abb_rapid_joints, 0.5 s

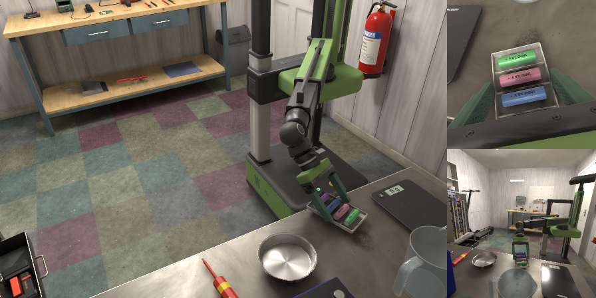R joints 45 165 40 -73 109, 704 -421 757, 65 23 -73, 34 -94 0, 89. Torso joints 443. Camera 1243 -987 1502, -76 31 -58, 42 91 -6
MoveAbsJ [44.5,165.0,40.4,-72.6,109.3], vmax, fine, tool0;
g_MoveTo 89.3;
Set_torso [443.1];

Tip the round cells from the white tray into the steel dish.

MoveAbsJ [44.8,163.2,41.7,-72.4,108.7], vmax, fine, tool0;
g_MoveTo 83.5;
Set_torso [500.9];
